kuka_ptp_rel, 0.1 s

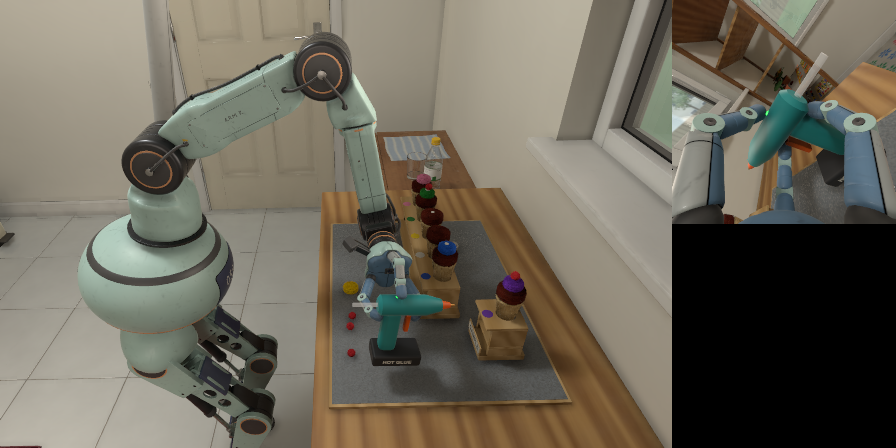R joints 3 48 112 -95 86 -16, 417 -277 931, 4 -100 -4, -10 4 -99, 53, tips 0 -31 146, 32 18 146, -30 19 147. Torso joints 259. Base. Camera 305 -843 1487, 1 83 -56, 100 -3 -3

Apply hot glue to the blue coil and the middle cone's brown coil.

PTP_REL {A1 0.66, A2 2.25, A3 -2.17, A4 0.89, A5 -0.11, A6 1.13}
GRIP(38.3)
